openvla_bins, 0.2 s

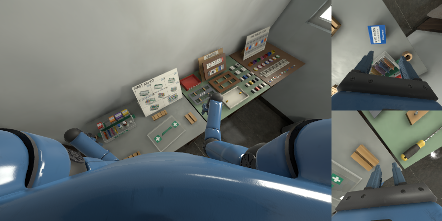R 326 20 913, 0 45 89, 100 -6 3, 32. L -500 236 794, -1 46 89, -95 -29 15, 72. Base. Camera 938, 0 -47 -88

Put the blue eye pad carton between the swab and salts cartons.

128 128 128 128 128 128 87 136 155 119 128 114 102 195 128 128 128
